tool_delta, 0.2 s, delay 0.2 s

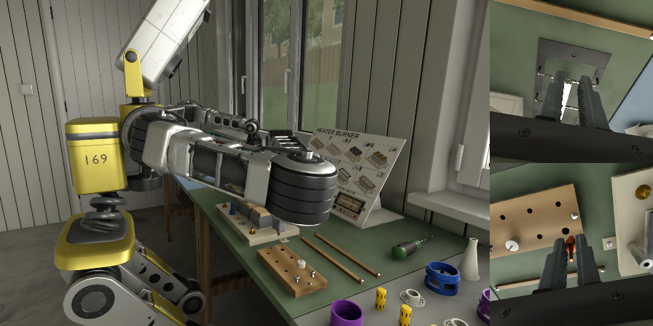R 83 318 651, 0 100 0, -42 0 91, 12. L 58 334 1191, 14 99 6, -42 1 91, 17. Base. Camera 398, 0 23 97, 100 1 0

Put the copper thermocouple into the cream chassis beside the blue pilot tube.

R514614496500500500496 B500500500
